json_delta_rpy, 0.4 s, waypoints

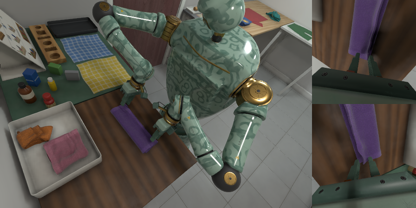R 403 -139 46, 36 -3 -93, 93 1 36, 26. L 395 94 47, 40 0 -92, -92 -4 -40, 26. Base. Camera 714 263 716, -51 -37 -78, -76 62 21

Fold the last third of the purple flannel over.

{"right": {"position": {"x": 11.5, "y": -4.9, "z": 47.2}, "rotation": {"roll": 3.2, "pitch": 12.2, "yaw": -22.6}}, "left": {"position": {"x": 11.7, "y": 6.0, "z": 48.4}, "rotation": {"roll": -5.1, "pitch": 11.6, "yaw": 20.2}}, "base": {"forward": 0.0, "left": -0.1, "turn_left": 0.0}}
